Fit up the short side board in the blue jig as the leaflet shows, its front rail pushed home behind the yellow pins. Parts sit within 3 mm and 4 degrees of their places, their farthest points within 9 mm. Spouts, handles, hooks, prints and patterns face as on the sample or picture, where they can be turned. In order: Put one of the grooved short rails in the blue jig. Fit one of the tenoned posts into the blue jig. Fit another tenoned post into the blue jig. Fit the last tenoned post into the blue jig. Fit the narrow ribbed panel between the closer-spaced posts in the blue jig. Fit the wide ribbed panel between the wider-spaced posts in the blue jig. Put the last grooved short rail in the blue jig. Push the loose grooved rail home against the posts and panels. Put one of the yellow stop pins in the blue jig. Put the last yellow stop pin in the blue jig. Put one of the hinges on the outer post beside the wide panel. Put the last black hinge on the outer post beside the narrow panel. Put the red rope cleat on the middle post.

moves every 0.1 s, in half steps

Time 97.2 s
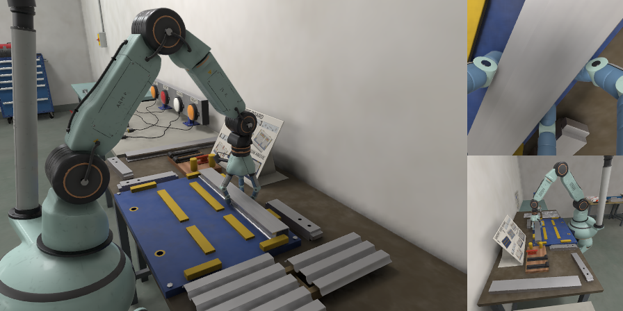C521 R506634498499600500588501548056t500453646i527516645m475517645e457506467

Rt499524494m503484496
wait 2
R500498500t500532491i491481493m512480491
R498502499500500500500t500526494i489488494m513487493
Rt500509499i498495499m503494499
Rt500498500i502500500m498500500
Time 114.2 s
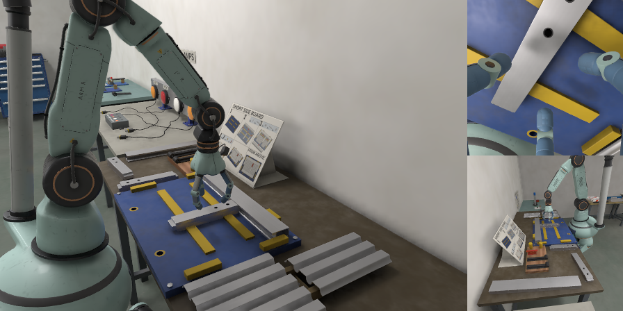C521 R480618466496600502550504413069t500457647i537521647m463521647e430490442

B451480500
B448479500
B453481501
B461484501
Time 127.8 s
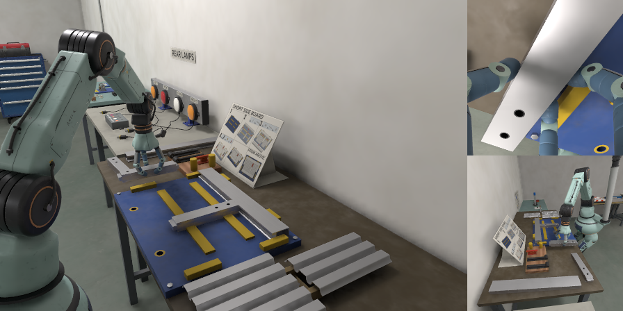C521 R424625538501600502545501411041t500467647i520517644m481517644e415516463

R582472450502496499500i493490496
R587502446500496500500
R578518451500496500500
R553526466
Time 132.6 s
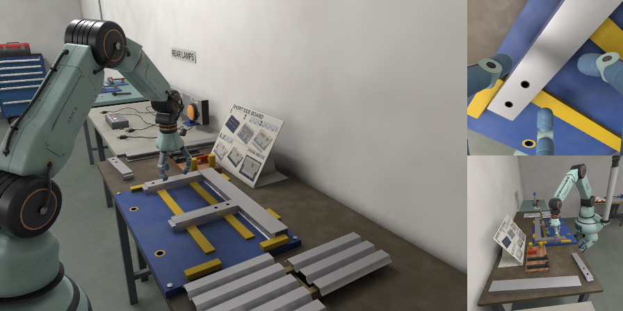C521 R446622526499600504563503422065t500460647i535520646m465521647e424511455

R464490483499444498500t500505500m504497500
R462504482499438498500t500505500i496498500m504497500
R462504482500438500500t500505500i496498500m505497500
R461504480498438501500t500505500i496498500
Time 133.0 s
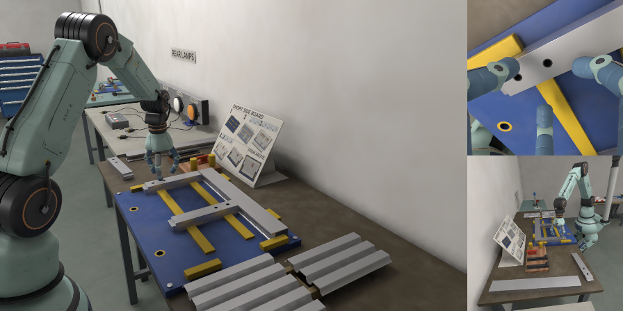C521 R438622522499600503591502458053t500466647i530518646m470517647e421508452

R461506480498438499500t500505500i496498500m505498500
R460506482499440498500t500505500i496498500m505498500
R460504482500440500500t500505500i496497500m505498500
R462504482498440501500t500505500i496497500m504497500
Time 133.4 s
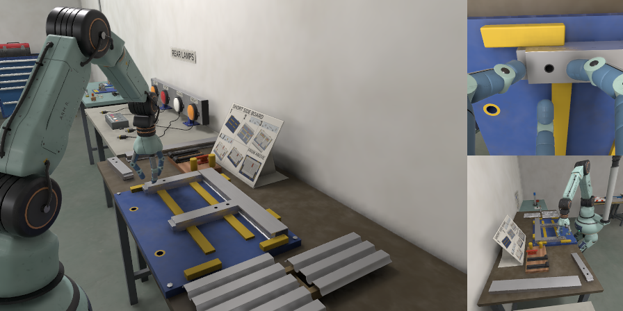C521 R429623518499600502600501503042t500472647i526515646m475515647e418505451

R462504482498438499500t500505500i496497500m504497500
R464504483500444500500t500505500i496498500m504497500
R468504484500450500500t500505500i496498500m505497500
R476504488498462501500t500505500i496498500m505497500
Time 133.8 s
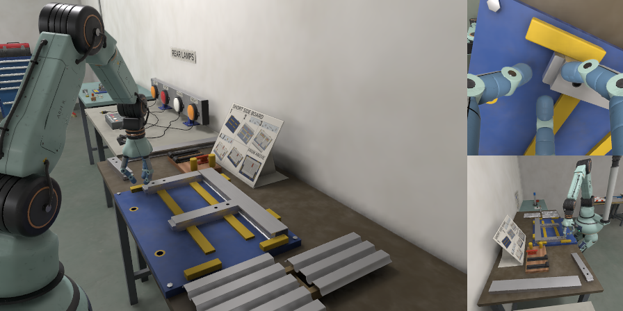C521 R421624514499600501591501542031t500478647i522512646m480512647e415504449

R486502494498476501500t500505500i496498500m505497500
R493500498500488500500t500505500i496498500m505497500
R498500499t500505500i496498500m505497500
Rt500505500i496498500m505497500
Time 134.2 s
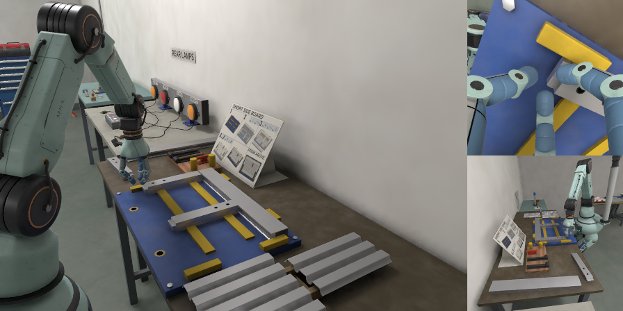C521 R420624514499600500587501549020t500484647i518510647m485509647e414503449

Rt500505500i496498500m505497500
Rt500505500i496497500m505497500
Rt500505500i496497500m505497500
Rt500505500i496497500m505497500
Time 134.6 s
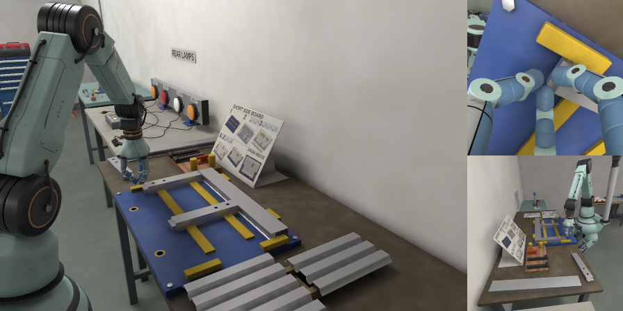C521 R420624514499600500587501549009t500490647i513508647m490505647e414503449

Rt500505500i495498500m505497500
R500514500t500505500i495498500m505497500
R500532500498500501500i495498500m504498499
R500540500i495497499
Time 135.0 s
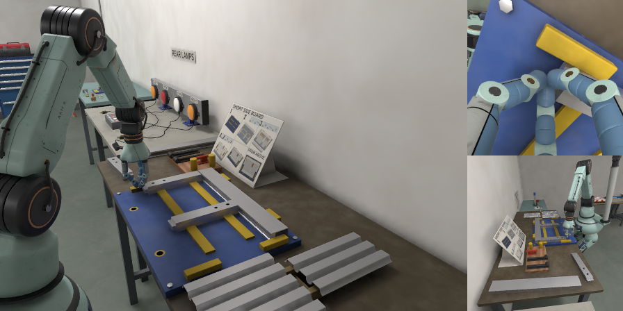C521 R420628513499600499587502549000t500494648i508505647m493505648e415505451

R501538502i495497499
R500524500t500506497i495497497m507495496
R500510500t500506497
hold
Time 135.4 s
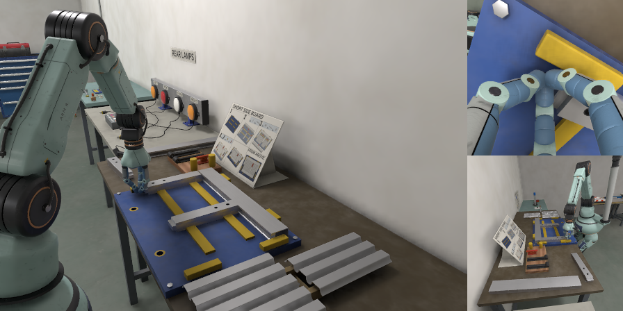C521 R420632513499600499587501549000t500493648i507503647m494503648e415507454

Rm507496496
R502502501
R505502503m507497496
R510502506
R515502508t500506497
R515502510t500506496
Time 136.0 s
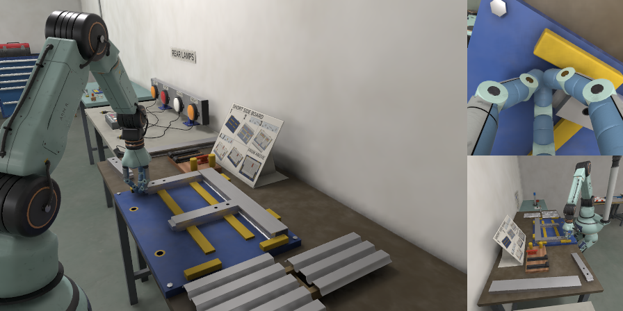C521 R420632514498600499587502549000t500491649i507501646m494501647e415507454

R518502512m506501497
R520502511t500507496
R522504512i496504499
R522506512t500508496m506505498
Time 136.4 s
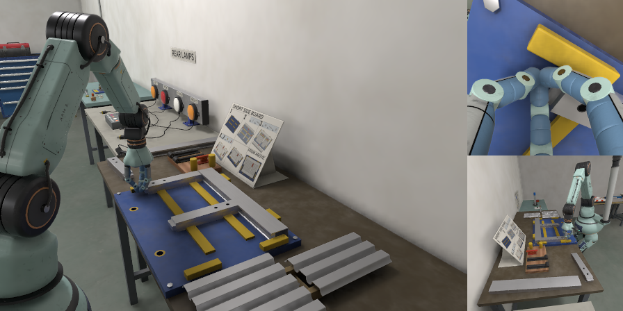C521 R422632515498600499587502549002t500488649i507497645m493497646e416508454

R523506514m505506498
R523506514
R525506514i497508500
R525508516t500509496m505509500
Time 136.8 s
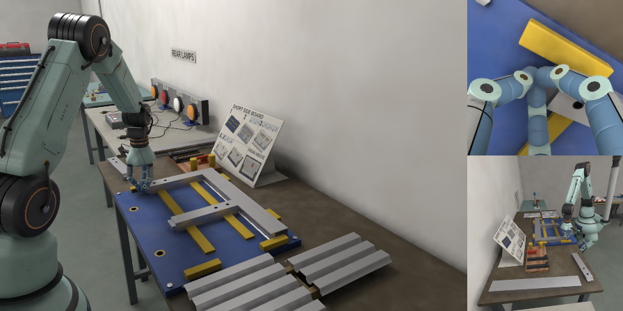C521 R423632515498600499587502549005t500486649i507494643m494494644e417508455

R525508516m504510501
R528510517
R530508519t500510495i497512502
R533508520t500511495m504514502
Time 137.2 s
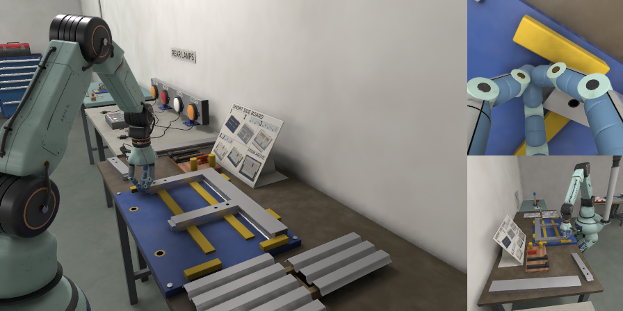C521 R425632516498600498587503549012t500483650i508489641m493489642e417509456

R503504503500500500500i497515503m504515502
R501504502502500499500t500512495m503517503
R507506504
hold
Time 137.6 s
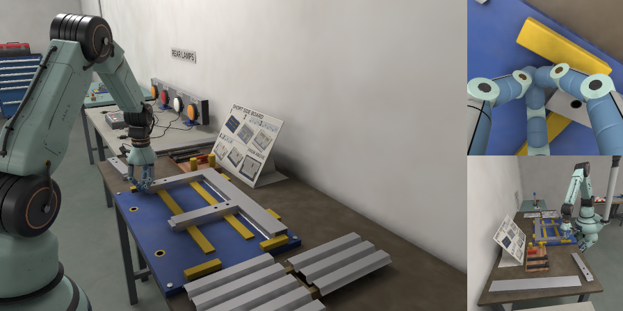C521 R424632516497600498587504549007t500486649i508493642m493493642e417509455

hold
Ri498511502m503512502
R505510505503500495500m503513502
R493514496504500493500t500507497i498512503
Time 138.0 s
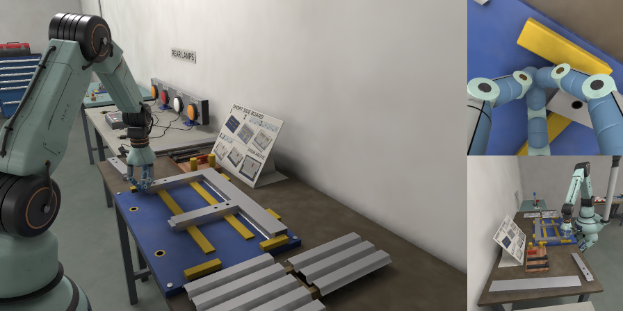C521 R424632516498600499587502549006t500486648i507494641m493494641e417508455

R483512490502502493500
R483504490
R488492495
R495478497i499503500
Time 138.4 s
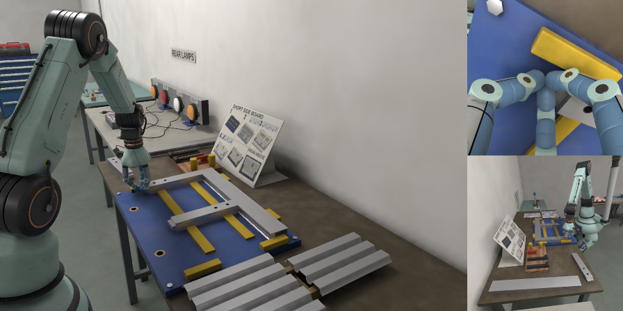C521 R420631514501600500588499548001t500492646i507505645m494505644e415507453

R498464501t500510495i490496494m511496494
R499448504t500500501i501502501m495504502
R490446517500498500500t500483501i513509502m483511502
R475466544t500475501i524514502m473517502
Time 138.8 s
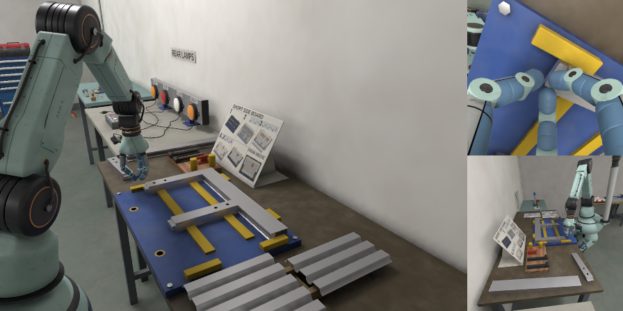C521 R419621517502600500587499549016t500485647i512509646m486511646e413503449

R462488571500496500500t500466501i531518501m468519501
R457502583t500471500i525514500m475513500
R456508581502496499500t500482500i515508500m486507500
R456508579502496499500m494501499
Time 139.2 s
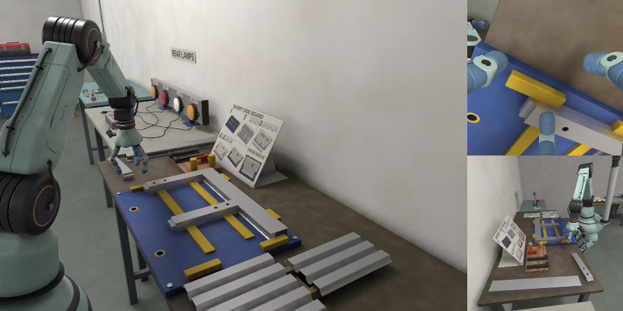C521 R410621534502600500586498551079t500453647i540524647m459526647e409510459

R455508583502496501500i502500500m499499500
R455510583502496501500t500500499
R454508581502496499500t500501500
R454508581502496499500t500501500m501499500
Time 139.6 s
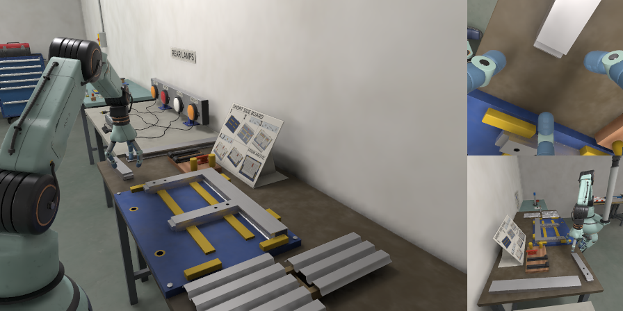C521 R401623550502600501584498554080t500452647i541524647m458525646e404522471

R457508583502496501500
R458508580502496501500m501499500
R459508576502496499500i500499500
R463508567t500501500m501499500
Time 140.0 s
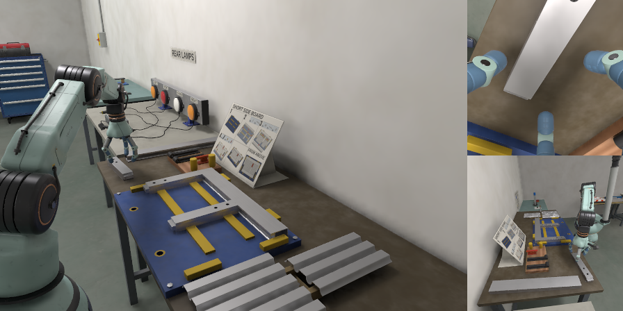C521 R391625569502600501583498556079t500453647i541524647m459524646e397540482

R472506556502498499500m501499500
R480502541
R488500524i499500500
hold
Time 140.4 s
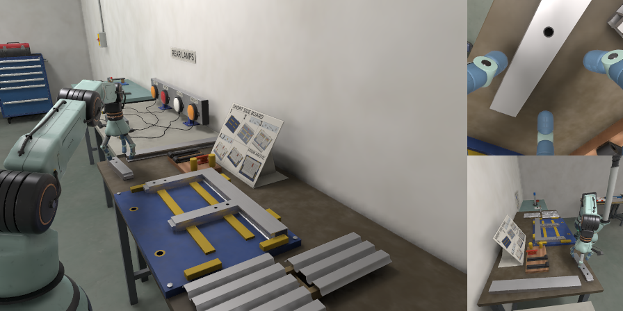C521 R387625576502600501582498557078t500454647i541524647m460524646e393556488

hold
hold
R498518499498498501500
R495536497
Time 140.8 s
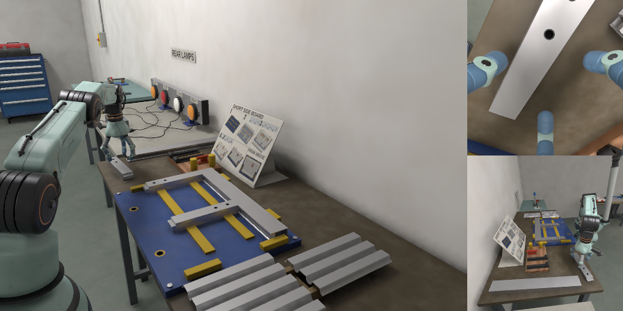C521 R387628576502600501582498558077t500454647i540524647m460524646e393557489

R498544499
R500540500
R500538500
R498530501
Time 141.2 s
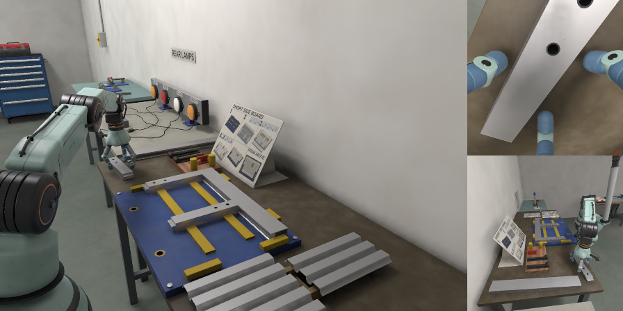C521 R387636576502600500582498557077t500454647i540524647m460524646e393560489

R500518500
R500506500
hold
Rt500506500i495497500m505497500
R500500500498500501500t500512500i490494500m510494500
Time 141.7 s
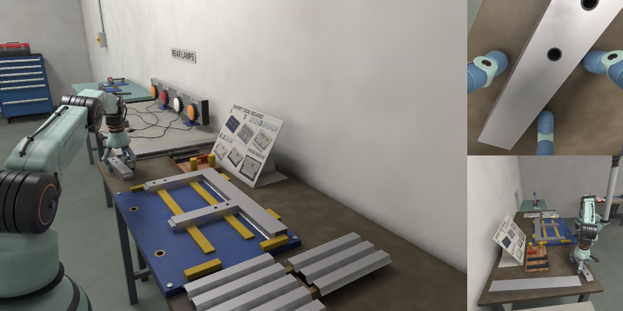C521 R387638576502600501582498557076t500455647i540523647m460523646e393561490

Rt500512500i490494500m510494500
Rt500513500i489494500m510494500
Rt500499500i489494500m510494500
Rt500497499i495497500m510494500
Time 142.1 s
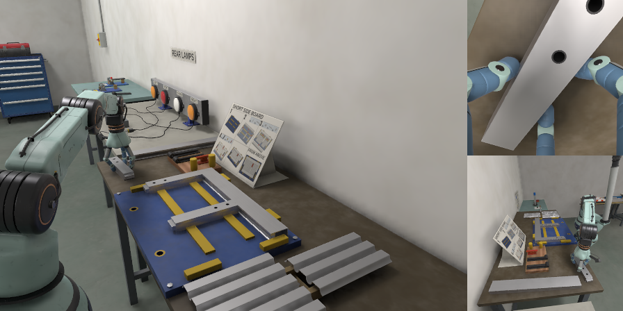C521 R387638575501600500582499557052t500465648i528518647m471518647e392562490

Rt500500499i499498499
Rt500513497i497496498m502497498
Rt500517496i489493495m508494495
Rt500520495i484490493m513491493
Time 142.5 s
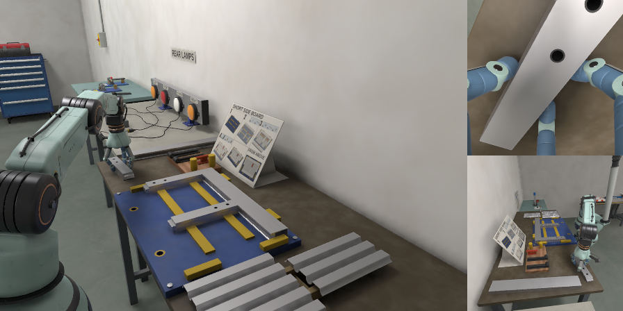C521 R387638575501600500582499557046t500465647i525516646m476516646e392562490

Rt500517495i485489493m513489493
Ri489488495
Rt500517495i493488496m508488495
hold
hold
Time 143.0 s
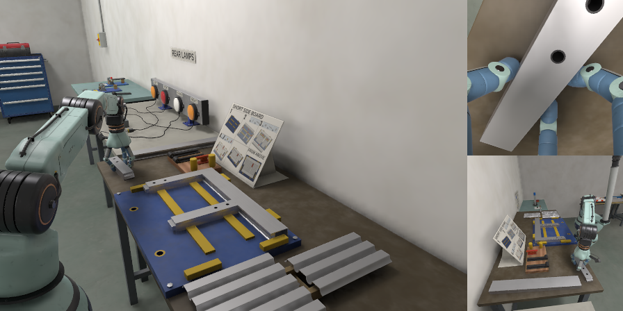C521 R387638575501600500582499557041t500466647i520516645m480516645e392562490

R500478500
R501452498
R509422487502498499500i494488496m506488496
R522408473501492498500i491490495m508491496
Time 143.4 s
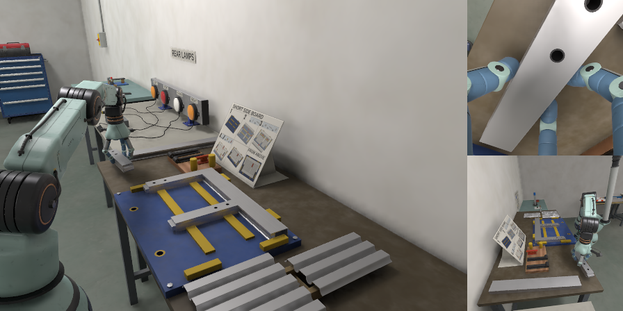C521 R388629575501600500581499558041t500466647i520516645m480516645e393555488

R541426447501484498500
R559458423499478498500
R570480408498474501500
R576494400498470501500
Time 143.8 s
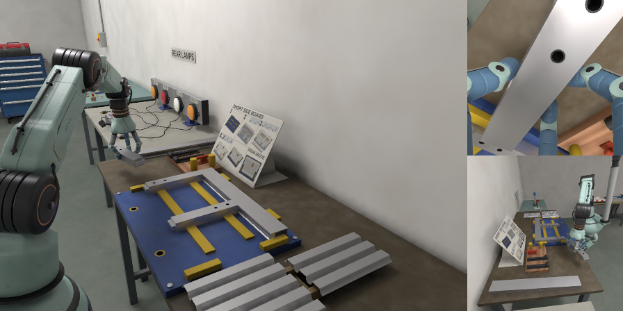C521 R401618557502600502570497572041t500466647i519516645m481516645e402528476

R574500400498470501500
R575500398498470501500
R577500397498470499500
R575500398496470499500
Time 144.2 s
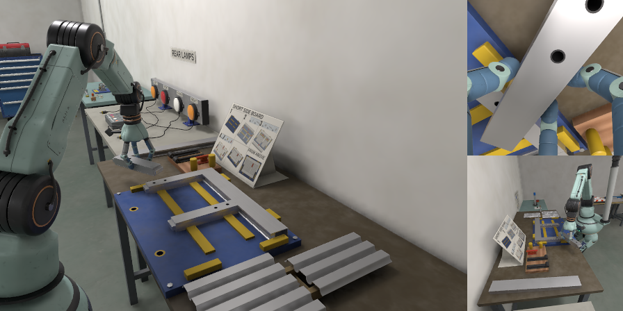C521 R417618535502600502552497586040t500466647i519516645m481516645e411512461

R577500397496470499500
R577500397498470501500
R578500399498470501500
R576498400498470499500
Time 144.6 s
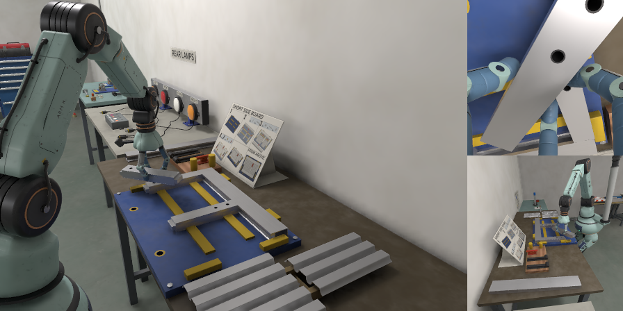C521 R434619513501600502531498595040t500466647i519516645m481516645e417503447

R574498402498470499500
R576500402498470499500
R576500402498472499500
R577500397498470499500
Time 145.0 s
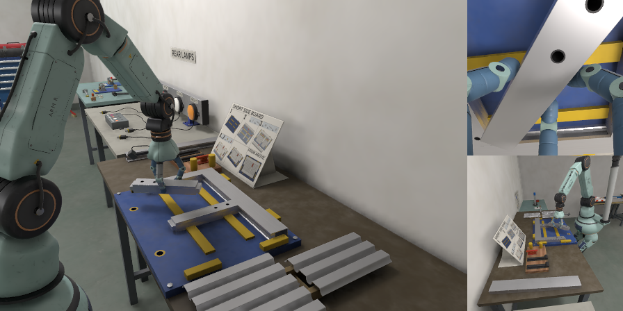C521 R450619491501600502509498600040t500466647i519516645m481516645e420497434

R578500399498470501500
R576498402498470501500
R576498402498470499500
R578500399498470499500
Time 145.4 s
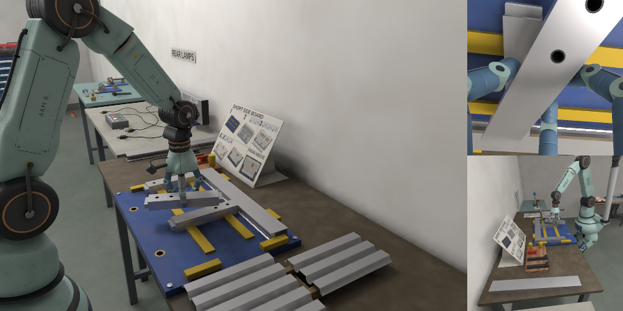C521 R464619472500600502489498599040t500466647i519516645m481516645e422494425

R576500400496470499500
R576500402496470499500
R578500401498470499500
R578502401498470499500
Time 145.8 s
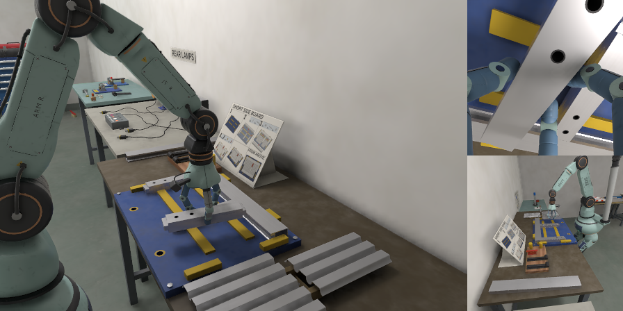C521 R482619447500600501464499593040t500466647i519516645m481516645e426494420

R569510412498474499500
R555524430498480499500
R538534456498486499500
R519536478
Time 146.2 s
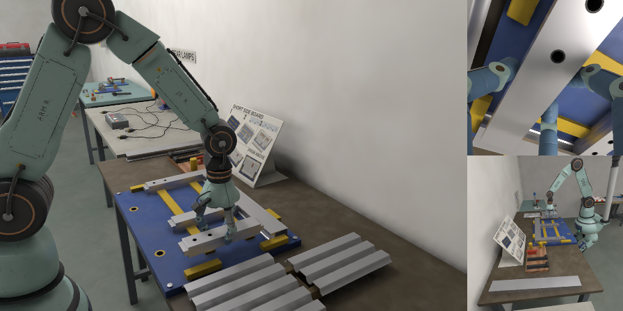C521 R492625434500600501451499587040t500466647i519516645m481516645e435497419

R507524494
R502508499
hold
hold
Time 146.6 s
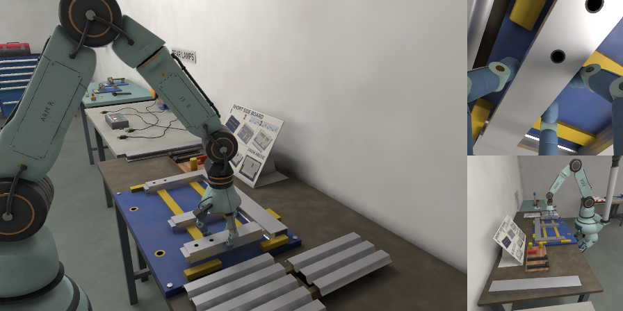C521 R492627433500600500452500587040t500466647i519516645m481516645e437498419

R500510500498498501500
R500520500496498499500t500524491i484484490m516485490
R503516497t500530487i477480485m523481485
R504508493t500531486i477480484
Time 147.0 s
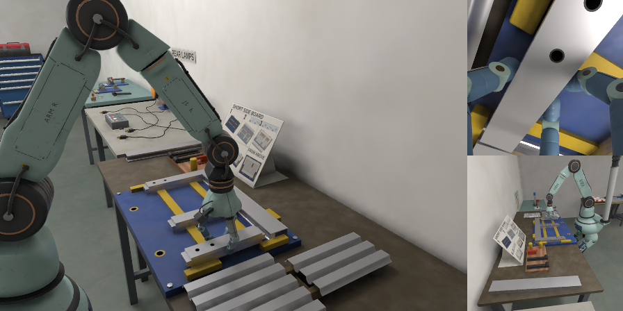C521 R493630433500600498451502587035t500466647i515516643m485516643e439500420

R504508493t500532486i483481487m516481488
R501512498t500531486i485482487m514482488
R501512498
R502508499
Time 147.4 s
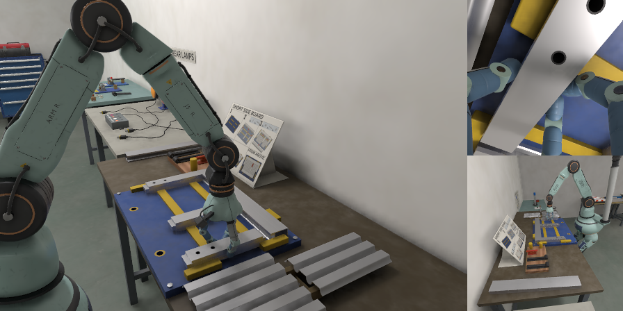C521 R493632432500600498451502587032t500468646i510517642m490517641e441501421

R507504504
R515502510t500529487i487480488
R520500511
R520498511
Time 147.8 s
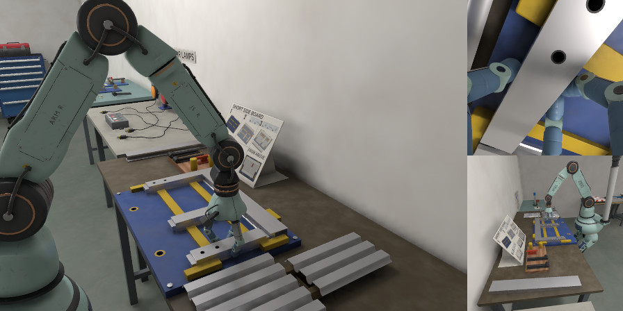C521 R496633434500600498451502587031t500467646i510517641m491517641e443502421

R520498511
R520500511
R517498510
R515498508
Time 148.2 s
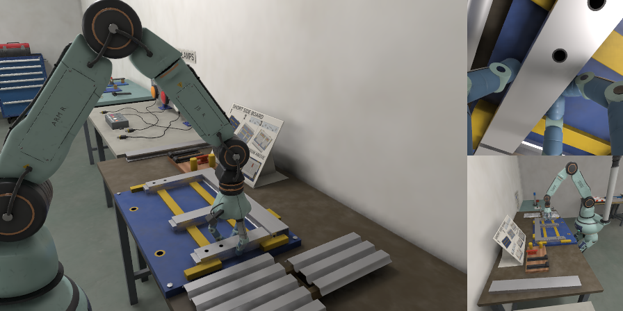C521 R498633435500600497451502587031t500467646i510517641m492517641e445504422

R517498510i486481488m511482489
R520496511
R522498512
R520498511
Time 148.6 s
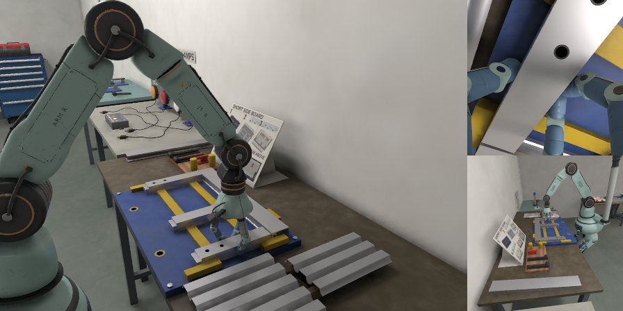C521 R500633436499600497452502588030t500467646i509516641m495517640e446505423

R520496511
hold
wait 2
R507498502502498499500
R498500499t500523492i488489492m508489493
